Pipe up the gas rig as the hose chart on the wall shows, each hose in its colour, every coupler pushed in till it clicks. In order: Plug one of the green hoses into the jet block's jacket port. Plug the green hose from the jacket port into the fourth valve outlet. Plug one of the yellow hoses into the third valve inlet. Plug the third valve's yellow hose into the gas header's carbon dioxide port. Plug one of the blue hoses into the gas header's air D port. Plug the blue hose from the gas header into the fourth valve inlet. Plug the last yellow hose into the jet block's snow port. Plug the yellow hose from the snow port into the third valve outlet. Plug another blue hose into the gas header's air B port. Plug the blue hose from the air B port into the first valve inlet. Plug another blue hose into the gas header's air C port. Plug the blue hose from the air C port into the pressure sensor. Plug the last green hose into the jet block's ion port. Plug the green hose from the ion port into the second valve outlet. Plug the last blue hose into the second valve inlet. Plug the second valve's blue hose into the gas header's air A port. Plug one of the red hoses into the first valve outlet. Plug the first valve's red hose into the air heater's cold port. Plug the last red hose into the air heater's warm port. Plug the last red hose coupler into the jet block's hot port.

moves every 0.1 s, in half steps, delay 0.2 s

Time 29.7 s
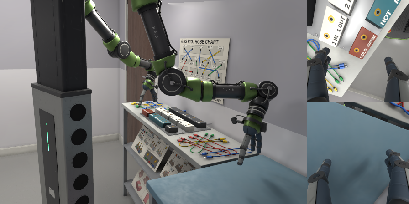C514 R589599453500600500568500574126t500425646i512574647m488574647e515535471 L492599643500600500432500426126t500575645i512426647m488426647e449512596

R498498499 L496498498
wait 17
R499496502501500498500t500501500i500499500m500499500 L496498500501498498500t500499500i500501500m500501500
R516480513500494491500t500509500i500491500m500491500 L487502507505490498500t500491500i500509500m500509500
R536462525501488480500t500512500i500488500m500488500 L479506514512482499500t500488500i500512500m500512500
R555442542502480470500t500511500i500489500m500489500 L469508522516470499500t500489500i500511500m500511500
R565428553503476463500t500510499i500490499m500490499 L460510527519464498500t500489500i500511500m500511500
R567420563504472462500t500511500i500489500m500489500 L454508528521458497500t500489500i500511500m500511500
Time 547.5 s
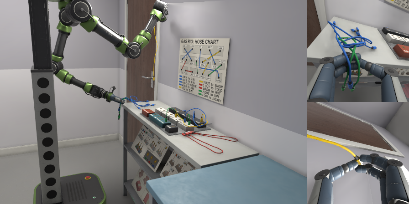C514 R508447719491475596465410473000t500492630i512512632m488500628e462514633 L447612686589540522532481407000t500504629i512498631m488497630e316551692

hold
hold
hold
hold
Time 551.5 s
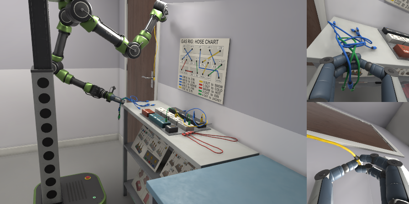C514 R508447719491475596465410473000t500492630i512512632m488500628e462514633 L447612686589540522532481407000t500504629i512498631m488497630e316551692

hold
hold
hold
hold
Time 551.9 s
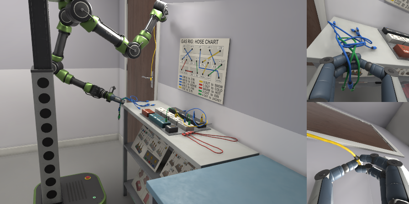C514 R508447719491475596465410473000t500491630i512512632m488500628e462514633 L447612686589540522532481407000t500504629i512498631m488497630e316551692

hold
hold
hold
hold
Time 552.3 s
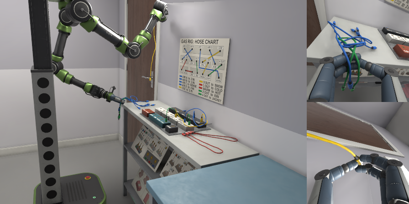C514 R508447719491475596465410473000t500491630i512512632m488500628e462514633 L447612686589540522532481407000t500504629i512498631m488497630e316551692

hold
hold
hold
hold
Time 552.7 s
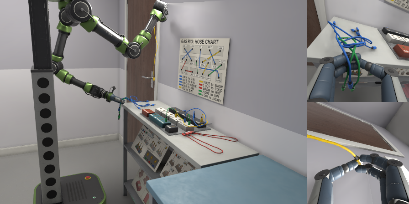C514 R508447719491475596465410473000t500491631i512512632m488500628e462514633 L447612686589540522532481407000t500504629i512498631m488497630e316551692

hold
hold
hold
hold
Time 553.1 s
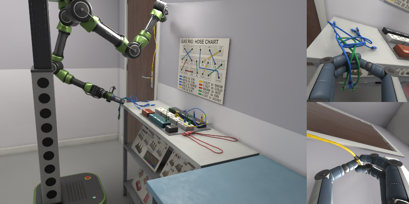C514 R508447719491475596465410473000t500491631i512512632m488500628e462514633 L447612686589540522532481407000t500504629i512498631m488497630e316551692

hold
hold
hold
hold
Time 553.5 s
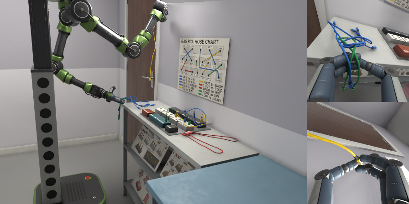C514 R508447719491475596465410473000t500491631i512512632m488500628e462514633 L447612686589540522532481407000t500504629i512498631m488497630e316551692

hold
hold
hold
hold
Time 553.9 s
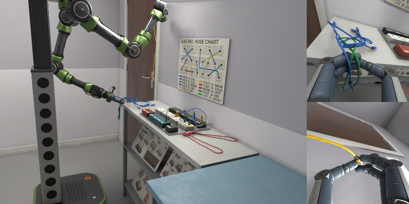C514 R508447719491475596465410473000t500491631i512512632m488500628e462514633 L447612686589540522532481407000t500504629i512498631m488497630e316551692

hold
hold
R502514496501502503500
R510532494502504505500
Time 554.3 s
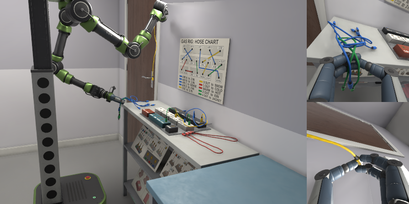C514 R508447719491475596465410473000t500491631i512512632m488500628e462514633 L447612686589540522532481407000t500504629i512498631m488497630e316551692

R519556489503506508500
R525568486506508510500
R528578485508508511500
R531582484508510511500
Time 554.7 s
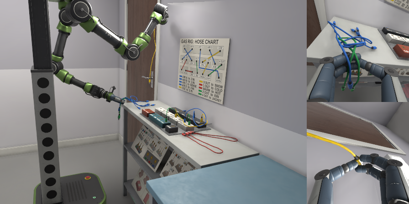C514 R510453719494474596467409473000t500491631i512512632m488500628e461517631 L447612686589540522532481407000t500504629i512498631m488497630e316551692

R531584484507510513500
R531584484507510513500
R531582484509510513500
R528582485509508513500
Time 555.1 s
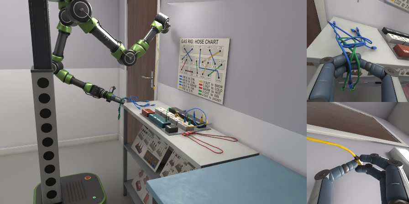C514 R516467716500470595472409471000t500491631i512512632m488500628e456525627 L447612686589540522532481407000t500504629i512498631m488497630e316551692

R525584486506508514500
R523586485504508513500
R516586486503506515500
R509582487502506514500
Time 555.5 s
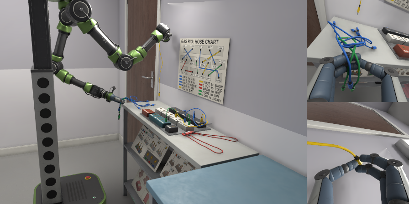C514 R521480714507466594478408468000t500491631i512512632m488500628e451532622 L447612686589540522532481407000t500504629i512498631m488497630e316551692

R503560490499504511500
R501532494499502506500
hold
hold
